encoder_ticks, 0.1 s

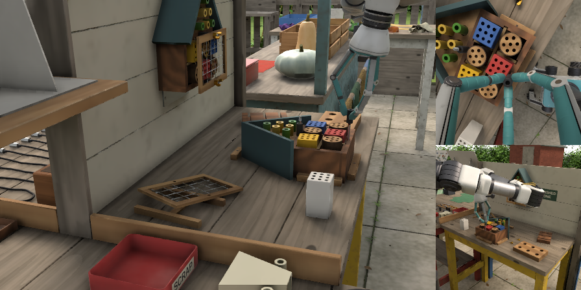R joints 54 65 -53 139 -109 107 94, 329 -249 989, 15 -14 -98, -86 48 -19, 10, tips 0 -12 199, 10 6 199, -10 6 199. Torso joints 421. Base. Camera 738 821 1310, -9 -94 -34, -99 10 -2
2661,2790,1441,3627,805,3263,3122,10,0,-12,199,10,6,199,-10,6,199,421,0,0,2048

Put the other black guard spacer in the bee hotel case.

2650,2792,1435,3627,790,3252,3121,0,0,-2,196,-4,-2,193,5,-1,193,421,0,0,2048
